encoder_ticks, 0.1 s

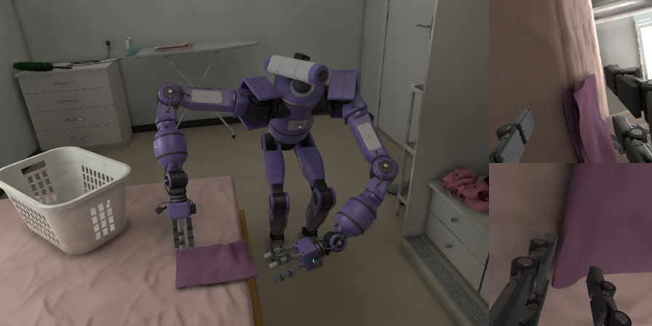R joints 109 117 -115 107 81 -18 -67, 516 -539 496, 37 -1 -93, 93 0 37, 40. L joints 92 34 -83 66 27 24 -60, 666 -212 452, 24 -95 -19, 5 -18 98, 80. Torso joints 128. Camera 1687 -349 1375, -90 5 -43, 9 99 -7
3285,3377,739,3267,2968,1846,1287,40,3100,2437,1102,2804,2359,2318,1366,80,128

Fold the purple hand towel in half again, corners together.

3279,3368,718,3268,2858,1902,1395,40,3100,2437,1102,2804,2359,2317,1365,81,128
